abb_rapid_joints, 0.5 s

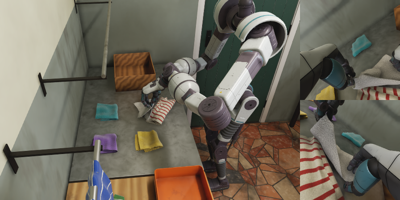R joints 9 25 -32 119 0 -68 32, 529 -81 824, 13 2 -99, 98 17 13, 36, tips 21 30 153, 30 87 155, 6 87 155. L joints 67 46 -89 124 18 -80 86, 560 87 929, 10 1 -100, -100 -1 -10, 0, tips 18 -43 154, 31 -61 155, 6 -62 155. Torso joints 566. Base. Camera 666 1351 1913, -7 -79 -60, -100 10 -1
T_ROB_R: MoveAbsJ [9.3,24.9,-31.6,119.5,0.2,-67.5,31.8], vmax, fine, tool0;
T_ROB_R: g_MoveTo 36.1;
T_ROB_R: Set_thumb [20.6,30.4,152.7];
T_ROB_R: Set_index [29.8,87.1,154.9];
T_ROB_R: Set_middle [5.8,86.7,154.8];
T_ROB_L: MoveAbsJ [67.0,45.8,-89.2,124.4,17.9,-80.3,86.3], vmax, fine, tool0;
T_ROB_L: g_MoveTo 0.0;
T_ROB_L: Set_thumb [18.5,-43.1,154.0];
T_ROB_L: Set_index [30.9,-61.4,154.6];
T_ROB_L: Set_middle [6.1,-62.4,155.0];
Set_torso [565.9];
Set_base [0.0,0.0,0.0];

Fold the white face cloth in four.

T_ROB_R: MoveAbsJ [9.1,24.8,-31.7,119.0,-0.5,-66.5,32.0], vmax, fine, tool0;
T_ROB_R: g_MoveTo 18.9;
T_ROB_R: Set_thumb [21.5,37.5,153.5];
T_ROB_R: Set_index [29.8,75.1,155.1];
T_ROB_R: Set_middle [5.9,75.8,154.9];
T_ROB_L: MoveAbsJ [67.2,45.8,-89.1,124.3,18.0,-80.3,86.2], vmax, fine, tool0;
T_ROB_L: Set_thumb [24.4,-70.8,144.2];
T_ROB_L: Set_index [28.7,-44.9,147.5];
T_ROB_L: Set_middle [6.7,-53.3,150.3];
Set_base [0.1,0.0,0.0];
